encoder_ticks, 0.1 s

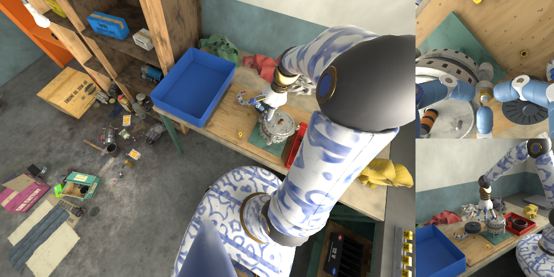R joints -38 20 -20 113 7 50 -5, 439 142 138, -1 -3 -100, 94 34 -2, 23, tips 0 -19 133, 17 9 133, -17 10 133. Torso joints 510. Base. Camera -8 179 711, 35 19 -92, 48 -88 0
1613,2274,1822,3332,2125,2612,1994,23,0,-19,133,17,9,133,-17,10,133,510,0,0,2048

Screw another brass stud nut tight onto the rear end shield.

1680,2267,1898,3332,2096,2612,1678,23,0,-19,133,17,10,133,-16,10,133,510,0,0,2048
